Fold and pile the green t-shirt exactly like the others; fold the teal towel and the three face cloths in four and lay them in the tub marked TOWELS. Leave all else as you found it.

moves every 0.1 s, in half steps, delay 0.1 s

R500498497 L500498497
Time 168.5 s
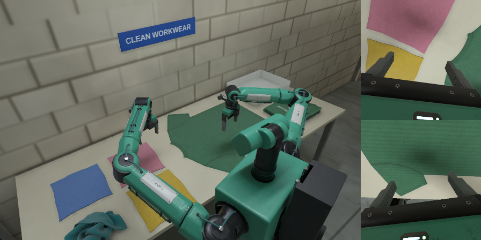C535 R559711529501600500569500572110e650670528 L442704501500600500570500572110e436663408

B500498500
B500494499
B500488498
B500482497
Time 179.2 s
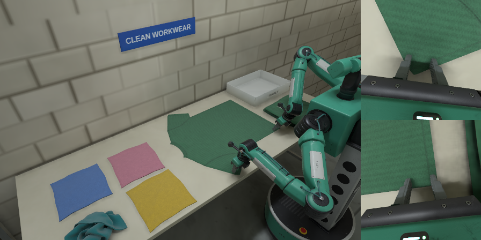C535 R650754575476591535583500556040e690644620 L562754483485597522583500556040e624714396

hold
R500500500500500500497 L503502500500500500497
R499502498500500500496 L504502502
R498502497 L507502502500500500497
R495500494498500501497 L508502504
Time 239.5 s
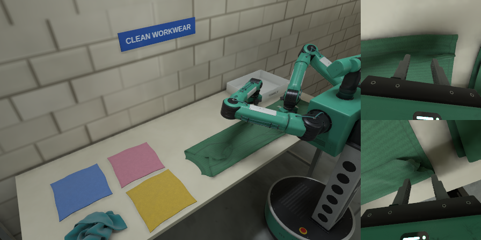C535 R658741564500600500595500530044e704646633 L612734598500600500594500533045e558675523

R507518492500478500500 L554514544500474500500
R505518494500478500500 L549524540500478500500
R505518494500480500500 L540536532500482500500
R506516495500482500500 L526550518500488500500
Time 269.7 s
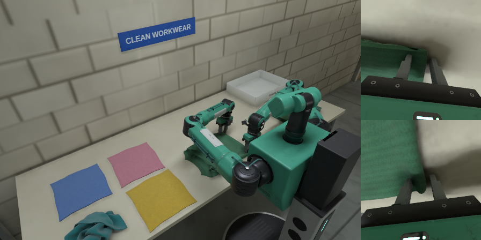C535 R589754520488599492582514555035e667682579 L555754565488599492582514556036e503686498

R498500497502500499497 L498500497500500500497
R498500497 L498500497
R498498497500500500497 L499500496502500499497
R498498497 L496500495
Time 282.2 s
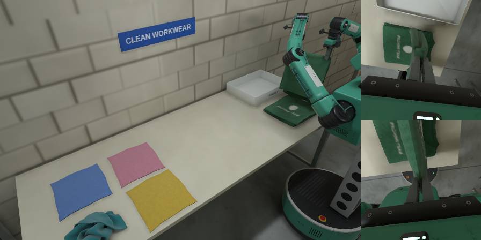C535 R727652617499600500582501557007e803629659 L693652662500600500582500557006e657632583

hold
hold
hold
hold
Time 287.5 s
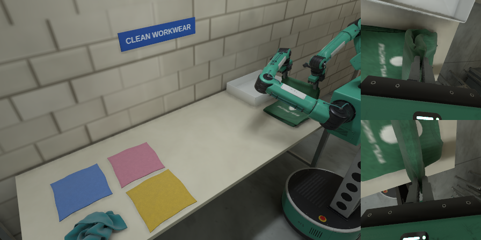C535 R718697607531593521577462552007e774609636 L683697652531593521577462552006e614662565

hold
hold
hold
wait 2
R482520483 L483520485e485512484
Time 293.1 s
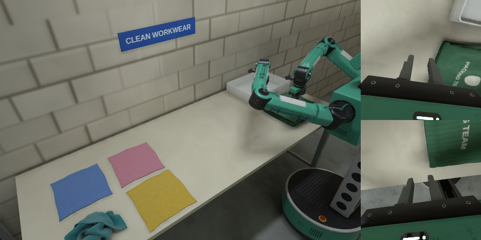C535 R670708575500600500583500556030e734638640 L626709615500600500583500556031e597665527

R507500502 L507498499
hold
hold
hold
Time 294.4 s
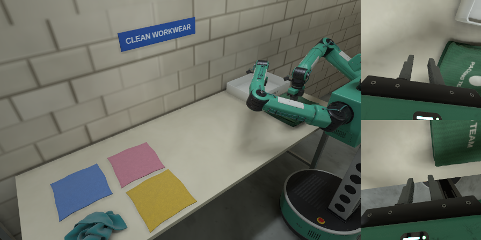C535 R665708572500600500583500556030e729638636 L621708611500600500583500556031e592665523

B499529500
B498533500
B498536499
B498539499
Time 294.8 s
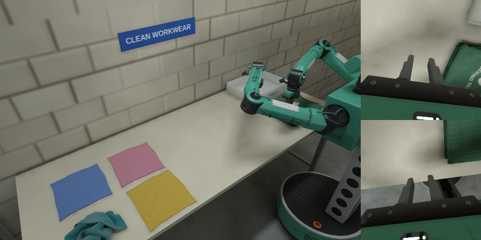C535 R656708564500600500583500556030e719638629 L611709604500600500583500556031e582665516

B498542500
B498546500
B498549499
B497551499
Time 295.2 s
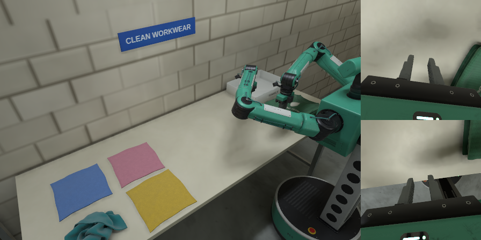C535 R641708554500600500583500556030e705638618 L597709593500600500583500556031e567665505

B497554499
B497556499
B497559499
B497561499
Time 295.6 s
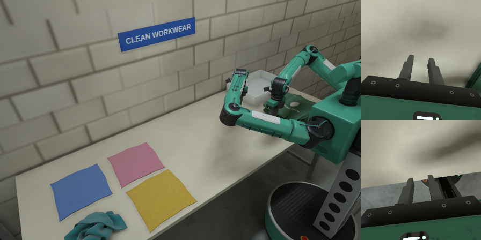C535 R623708540500600500583500556030e687638604 L579708579500600500583500555031e549665492

B497563499
B497565499
B497568499
B497570499
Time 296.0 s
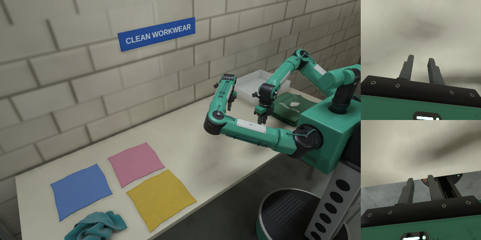C535 R601708524500600500583500555030e666638588 L557709564500600500583500555031e527665476

B497571499
B496572499
B496573499
B496574499
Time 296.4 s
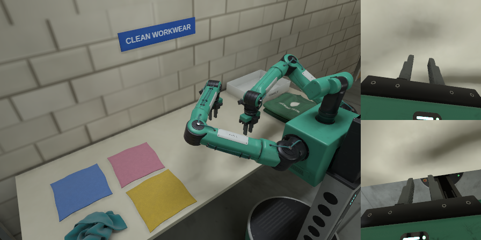C535 R577709506500600500583500555030e642638570 L533709546500600500584500555031e503665458

B496576499
B496576499
R502498499 B497576499
B497576499
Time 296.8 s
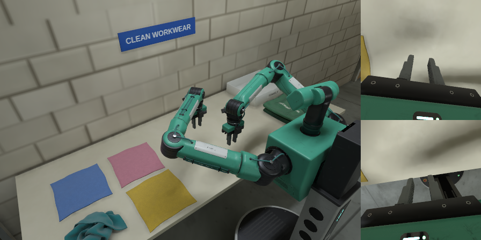C535 R551709487500600500584500555030e616638550 L507709527500600500584500555031e477665439

B496577499
B496577499
B496578499
B496576499
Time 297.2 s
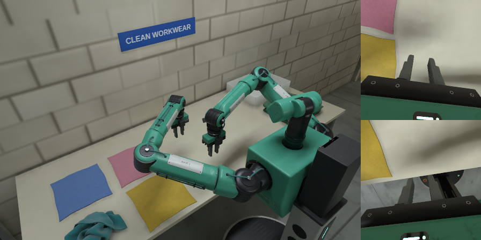C535 R521708465500600500584500555030e583638526 L477709505500600500584500554031e443665415

B497576499
B497575499
B496575499
B496574499
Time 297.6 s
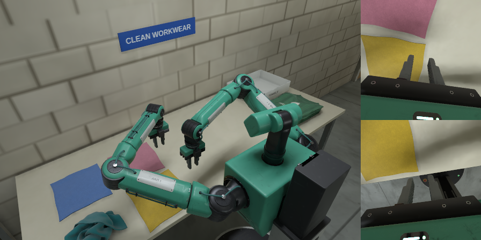C535 R495708446500600500584500554030e557638507 L451709487500600500584500554031e417665397

B497572499
B497570499
B496569499
B496568499
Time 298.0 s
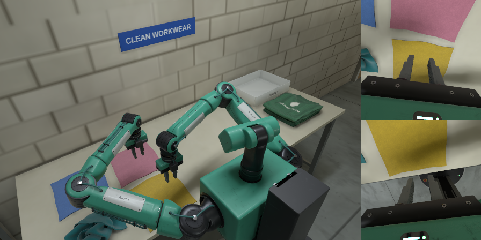C535 R472708430501600500584500554030e538638493 L429709471500600500584500554031e398665384

B497566499
B497563499
B497562499
B497559499
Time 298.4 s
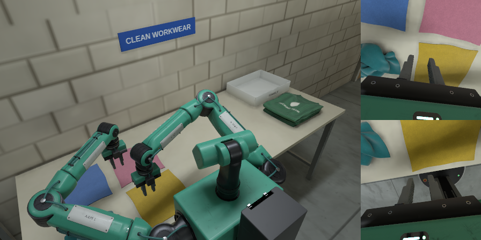C535 R449708413501600500584500554030e515638476 L406709454500600500584500554031e375665367

B498557499
B498554499
B498551499
B497549499
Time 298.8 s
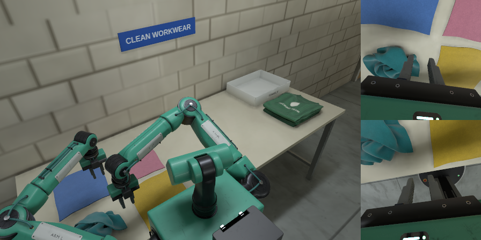C535 R429708400501600500584500554030e496638462 L386709440500600500585500553031e354665354

B497546499
B498543500
B498539500
B498536499
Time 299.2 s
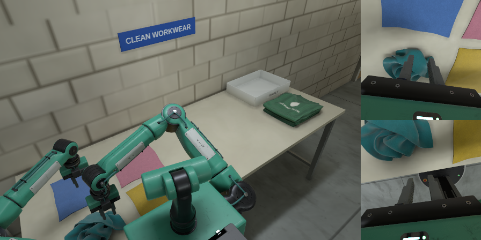C535 R413708388500600500585500553030e479638451 L370708429500600500585500553031e338665342

B498533499
B499530500
B499526500
B499523499
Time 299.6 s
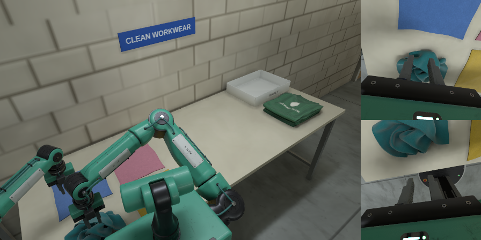C535 R401708380500600500585500553030e468638442 L358709421500600500585500553031e326665334

B499519499
B499515500
B499512500
B500509500
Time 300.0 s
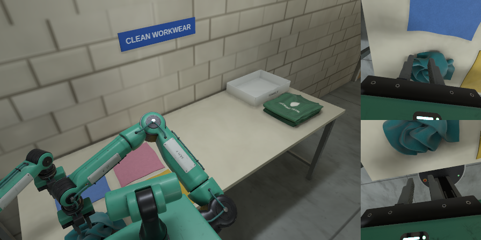C535 R394708375501600500585500553030e461638437 L351709416500600500585500553031e319665329

hold
hold
hold
hold
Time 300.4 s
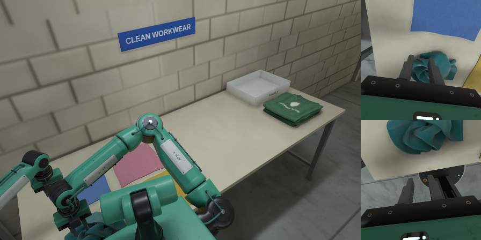C535 R392708374501600500585500553030e459638436 L349709415500600500585500553031e317665328

hold
hold
hold
hold
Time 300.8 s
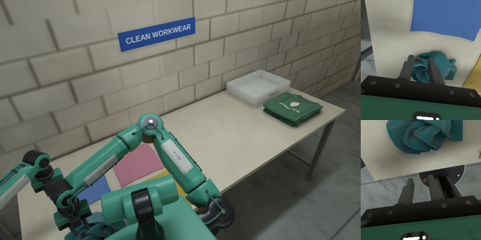C535 R392708374501600500585500553030e459638436 L349709415500600500585500553031e317665328

R511508511500492500514
R521518524500484500500
R527526532501478502500
R529528538501476502500
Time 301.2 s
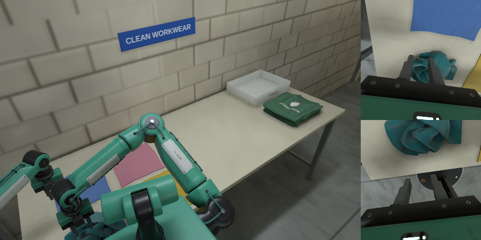C535 R394710376501600500581499558044e460640439 L349709415500600500585500553031e317665328

R532532541501472502500
R534534544501470502500
R537538547500468500500e537532545
R539540551500468500500e542532544
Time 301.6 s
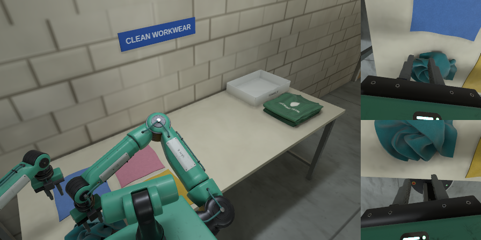C535 R401718385500600500568500573044e467646448 L350709415500600500585500553031e317665328

R539542551501468502500
R538544549501468502500
R534548544501468502500
R530550542501470502500
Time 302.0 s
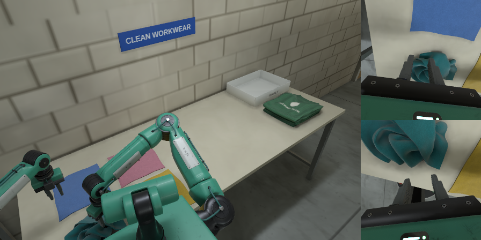C535 R410728397500600500545500589044e478655459 L350709415500600500585500553031e317665328

R523554536500476500500
R516558528502480499500e515534519
R512556521503482500500
R507550515501486502500
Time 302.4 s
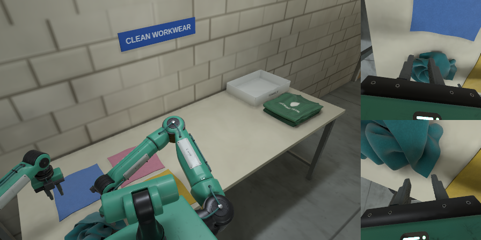C535 R414739403500600500530500595044e481662462 L350709415500600500585500553031e317665328

R503530508
hold
hold
hold
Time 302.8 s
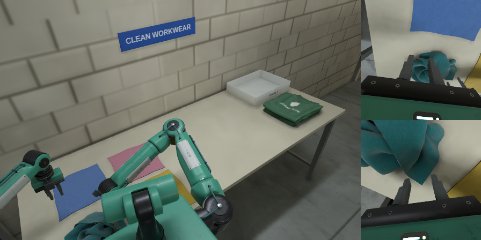C535 R414746406500600500524500597044e482666464 L350709415500600500585500553031e317665328

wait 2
R501498502
hold
R500498500
hold
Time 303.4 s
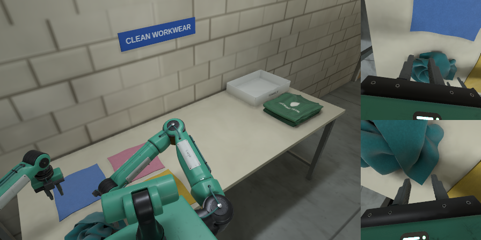C535 R414746406500600500524500597044e482666464 L350709415500600500585500553031e317665328

hold
R504518499
R506536498
R506538498
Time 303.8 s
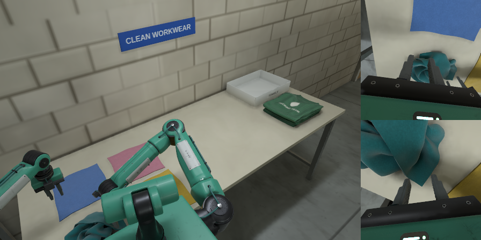C535 R414748406500600500524500597044e481667464 L350709415500600500585500553031e317665328

R506528498
R505520496
R503514498
R503508500
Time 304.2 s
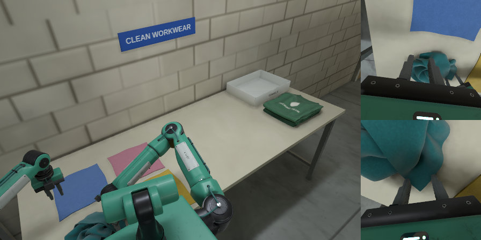C535 R415754405500600500524500597044e480671464 L350709415500600500585500553031e317665328

R503504500
hold
hold
R503500500500500500497
hold
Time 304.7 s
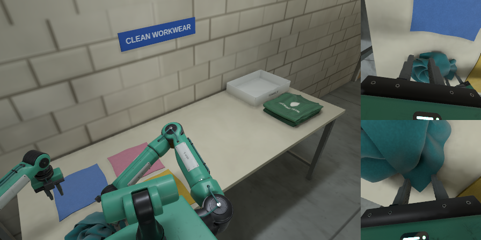C535 R415755405500600500524500597043e480671464 L350709415500600500585500553031e317665328

R502500499500500500497
hold
R502500499500500500497
hold
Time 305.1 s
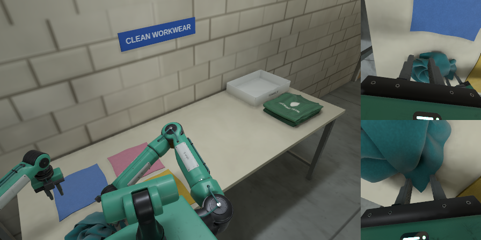C535 R415755405500600500524500597035e480671464 L350709415500600500585500553031e317665328

R503500500500500500497
hold
R503500500500500500497
hold
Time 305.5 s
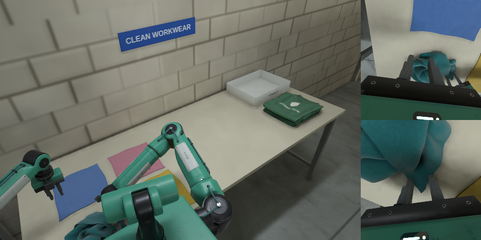C535 R415755406500600500524500597029e480671464 L350709415500600500585500553031e317665328

R502500499500500500497
hold
R503500498500500500497
hold
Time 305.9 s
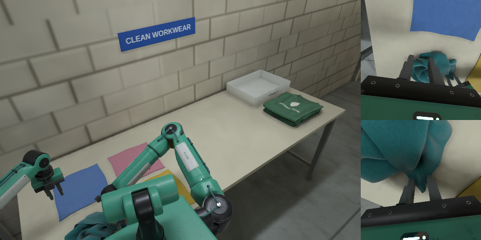C535 R415755406500600500524500597023e480671464 L350709415500600500585500553031e317665328

R503500500500500500497
hold
R502500499500500500497
hold
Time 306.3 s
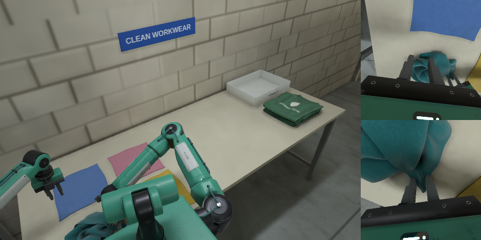C535 R415755406500600500524500597018e480671464 L350709415500600500585500553031e317665328

R502500499500500500497
hold
R503500500500500500497
hold
